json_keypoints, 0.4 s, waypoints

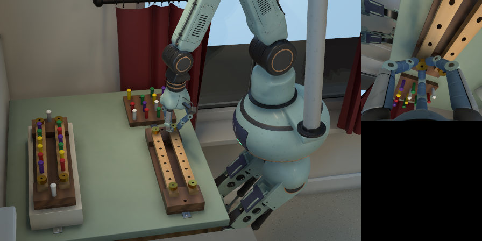R 299 64 73, 0 0 -100, 99 -11 0, 18, tips 0 -16 145, 15 9 145, -16 9 145. Base. Camera 659 1476 1155, -21 -78 -59, -97 22 5
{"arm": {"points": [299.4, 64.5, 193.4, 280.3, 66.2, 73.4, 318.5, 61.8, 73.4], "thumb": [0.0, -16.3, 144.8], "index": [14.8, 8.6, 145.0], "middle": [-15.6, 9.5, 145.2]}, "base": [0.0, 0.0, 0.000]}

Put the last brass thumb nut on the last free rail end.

{"arm": {"points": [300.4, 64.6, 190.1, 289.0, 69.7, 70.1, 311.2, 58.5, 70.1], "thumb": [0.0, -1.2, 137.4], "index": [-4.9, -1.2, 133.3], "middle": [4.7, -1.9, 132.6]}, "base": [0.2, 0.0, 0.000]}
